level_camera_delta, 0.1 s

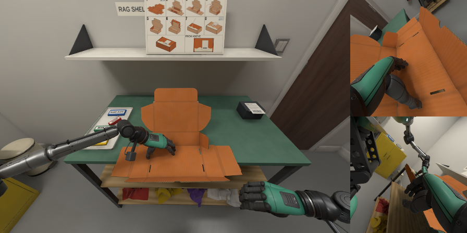R 238 473 113, -53 83 16, -83 -54 11, 14, tips 15 32 124, 21 62 125, 4 61 125, -13 62 121, -28 64 110. L -67 487 312, 2 100 5, -98 3 -19, 96, tips 16 12 122, 21 -106 124, 4 -106 126, -12 -107 121, -28 -105 102. Base. Head 0 33. Camera 1322, 0 63 78, 100 0 0

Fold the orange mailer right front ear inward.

R463501496500500500500t500500500i500499500l500501500 L498514498498500502493t502496501i500500500m500506501r500500500l500500500 B500500500
